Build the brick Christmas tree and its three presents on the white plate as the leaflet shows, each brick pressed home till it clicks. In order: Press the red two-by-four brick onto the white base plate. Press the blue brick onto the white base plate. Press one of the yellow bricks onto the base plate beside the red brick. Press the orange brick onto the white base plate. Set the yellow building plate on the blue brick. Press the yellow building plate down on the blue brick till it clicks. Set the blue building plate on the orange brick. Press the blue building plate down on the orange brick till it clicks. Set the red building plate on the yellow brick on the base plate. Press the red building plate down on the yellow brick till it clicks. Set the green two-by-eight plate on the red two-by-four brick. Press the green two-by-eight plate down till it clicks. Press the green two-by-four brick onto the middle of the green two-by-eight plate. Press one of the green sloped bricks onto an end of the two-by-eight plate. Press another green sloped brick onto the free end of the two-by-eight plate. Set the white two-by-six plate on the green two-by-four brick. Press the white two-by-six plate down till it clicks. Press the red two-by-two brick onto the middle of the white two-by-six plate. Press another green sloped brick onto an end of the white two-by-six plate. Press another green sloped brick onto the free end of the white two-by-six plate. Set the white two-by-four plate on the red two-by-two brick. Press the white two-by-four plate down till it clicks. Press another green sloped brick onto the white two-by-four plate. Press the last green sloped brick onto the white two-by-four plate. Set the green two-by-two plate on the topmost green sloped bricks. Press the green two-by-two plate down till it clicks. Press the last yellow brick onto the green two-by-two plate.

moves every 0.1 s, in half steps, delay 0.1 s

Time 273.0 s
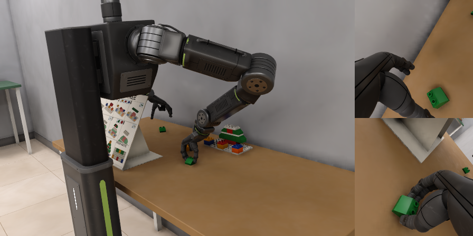C515 R503625555500600500430500571026t513518604i520557605m506557605r491535547l482535543e555538490 L471608670500600500402500481081t513510603i520411604m505412605r492466555l482467550e392517654

hold
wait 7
R499490497 Lt500493501i500505501m500503500
R499480497 Lt500487501i500511501m500509500
R499462497 Lt500491501i500514500m500513500
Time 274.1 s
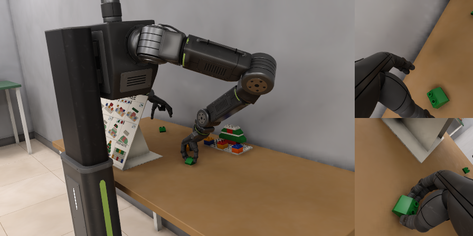C515 R503624555500600500430500571026t513518604i520557605m506557605r491535547l482535543e555537490 L471608670500600500402500481076t513504604i520417605m505414605r492466555l482467550e392517654

R499446497500502500500 Lt500493500i500506500m500512500
R500416500500510500500 Lt500495500i500504500m500506500
R504386506502520501500 Lt500495500i500502500m500501500
R516358516500536500500 Lt500487500i500508500m500504500r500500499l500500499
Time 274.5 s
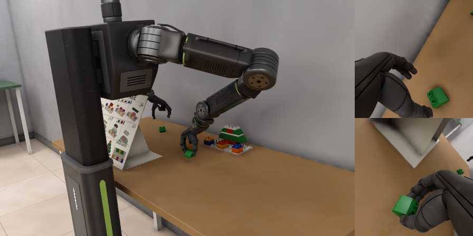C515 R504612555500600500433500574026t513518604i520557605m506557605r491535547l482535543e556532485 L472608670500600500402500481058t513496604i520425605m505425605r492466555l482467550e392517654

R530346531500550500500 Lt500499500i500501500m500501500r500500501l501500500
R550362553499564502500e503458478 Ll501500500
R569390576502574501500e507472504 Lt500505500r500500501l500500501
R584430590502582501500e509490530
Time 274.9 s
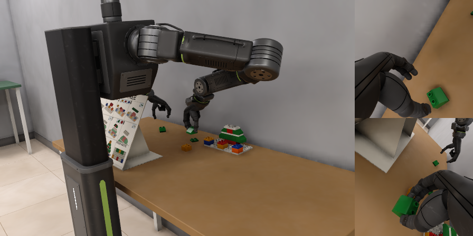C515 R510591562500600500458500591026t513518604i520557605m506557605r491535547l482535543e557526480 L471608670500600500402500481055t513494604i520427605m505426605r492466556l483467550e392517654

R586464595502584501500
R585490590502586501500
R580508586502586501500
R576518581503586499500
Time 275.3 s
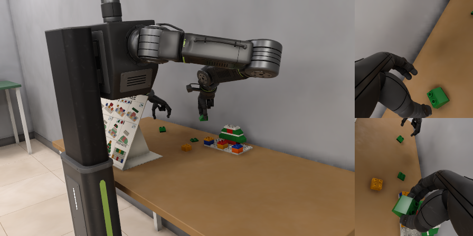C515 R524587576500600499501501600026t513518604i520557605m506557605r491535547l482535543e558528488 L472608670500600500402500481056t513495604i520426605m505426605r492466556l482467551e392518654

R574524576503586499500
R572528573503586499500
R572532573503586499500e484546583
R573534571503584499500e481542588 Le498504499
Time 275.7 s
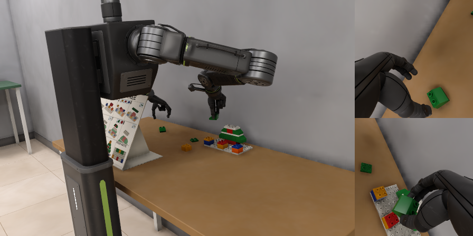C515 R535592588499600499545501589026t513518604i520557605m506557605r491535547l482535543e556536499 L471608670500600500402500481056t513495604i520426605m505426605r492466556l482467551e392517654

R572538569503580499500e477542587
R562542559503562497500e477536574
R550546546503542497500
R533536528
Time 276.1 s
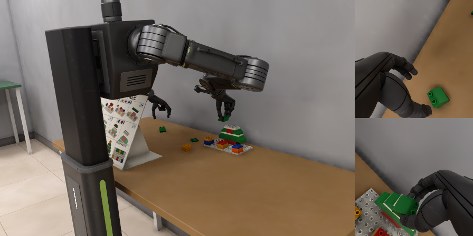C515 R545598598499600500573501568026t513518604i520557605m506557605r491535547l482535543e553541511 L471608670500600500402500481056t513495604i520426605m505426605r492466556l482467551e392518654

R519522513501510498500
hold
hold
hold
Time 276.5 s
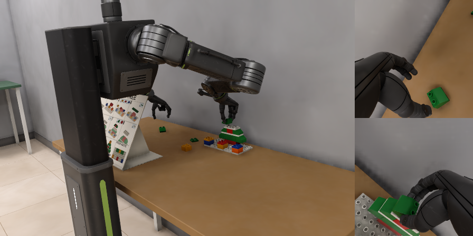C515 R548601600500600500576500565026t513518604i520557605m506557605r491535547l482535543e552543513 L471608670500600500402500481056t513495604i520426605m505426605r492466556l482467551e392518654

hold
R503506497498500499500
R506510496497500497500
R508512494
R508510496
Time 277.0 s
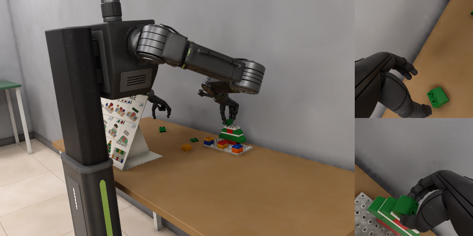C515 R549602599501600499576500565026t513518604i520557605m506557605r491535547l482535543e552543513 L471608670500600500402500481056t513495604i520426605m505426605r492466556l482467551e392518654

R508508496498498499500
R505506497
R503506497i499488497m498488496r500501500
R501506498500500500500
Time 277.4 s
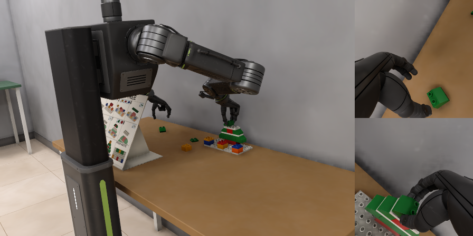C515 R549603599501600498576500565026t513518604i520557605m506556605r491536547l482535543e552543513 L471608670500600500402500481056t513495604i520426605m505426605r492466556l482467551e392518654

hold
L501498498
hold
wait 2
R501500496
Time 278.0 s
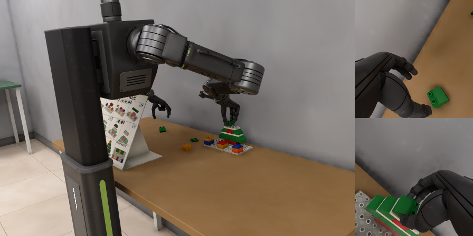C515 R549603599501600498576500565026t513518604i520557605m504556605r491536547l482535543e552543514 L471608670500600500402500481056t513495604i520426605m505426605r492466556l482467551e392518654

R501496496t501526491
R499494496
R497494495
hold
R499498496
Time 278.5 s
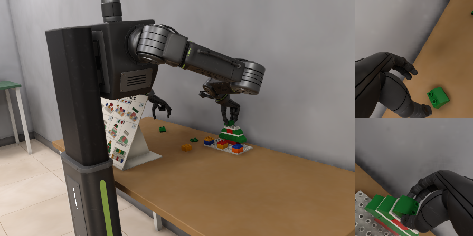C515 R549603599501600498576500565026t512518604i520557605m504557606r491536547l482535543e552543513 L472608670500600500402500481056t513495604i520426605m505426605r492466556l482467551e392518654

R503502497
R505506497
R503506497
R501506496
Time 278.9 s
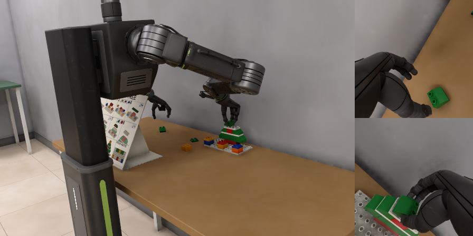C515 R550603599501600498576500565026t512518604i520557605m504557606r491536547l482535543e552543513 L471608670500600500402500481056t513495604i520426605m505426605r492466556l482467551e392518654

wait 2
R501502498
R499498497
R495494496499500497500
R491494497499502496500
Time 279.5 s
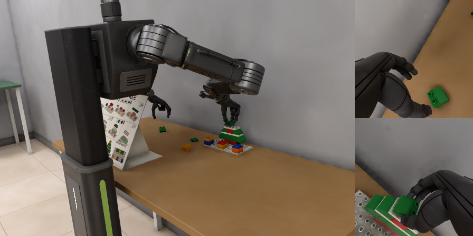C515 R550603599501600498576500565026t512518604i520557605m504557606r491536547l482535543e552543513 L471608670500600500402500481056t513495604i520426605m505426605r492466556l482467551e392518654

R492496497
R496500499
R503504497
R505506497
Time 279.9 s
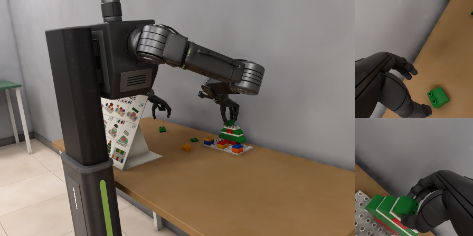C515 R549603599503600498576499565026t512518604i520557605m504557606r491536547l482535543e551544514 L471608670500600500402500481056t513495604i520426605m505426605r492466556l482467551e392518654

R505506497
R501506496
hold
hold
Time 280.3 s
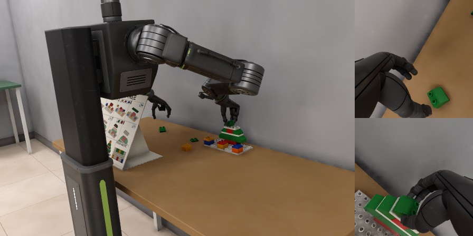C515 R550603599503600498576499565026t512518604i520557605m504557606r491536547l482535543e551544514 L471608670500600500402500481056t513495604i520426605m505426605r492466556l482467551e392518654

R501508498t503529490i498485495m500485494
R501512498t504532488i497483494m500483493
R501514498
R501518498t504533487
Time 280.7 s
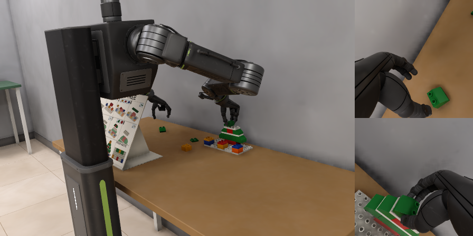C515 R550604599503600498576499564025t512518604i519556605m505557606r491536547l482535543e551544514 L471608670500600500402500481056t513495604i520426605m505426605r492466556l482467551e392518654

R501518498
R501518496
R501518496
hold
